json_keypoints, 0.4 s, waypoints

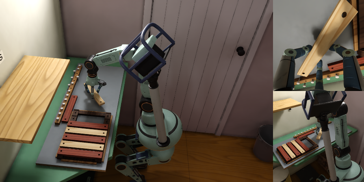R 351 -89 75, 0 -1 -100, 86 51 -1, 54, tips 0 -28 147, 31 22 148, -31 22 148. Base. Camera 182 1256 1262, -7 -76 -65, -100 3 6
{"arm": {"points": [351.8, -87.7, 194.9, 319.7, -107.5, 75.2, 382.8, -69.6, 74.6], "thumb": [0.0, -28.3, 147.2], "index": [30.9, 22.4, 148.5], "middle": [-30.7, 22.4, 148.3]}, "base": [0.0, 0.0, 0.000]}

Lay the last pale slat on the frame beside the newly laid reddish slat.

{"arm": {"points": [354.2, -2.2, 198.4, 338.1, -27.3, 78.5, 370.0, 21.9, 78.3], "thumb": [0.0, -13.3, 141.6], "index": [24.9, 14.0, 146.5], "middle": [-25.8, 14.0, 147.2]}, "base": [-0.2, 0.0, 0.000]}
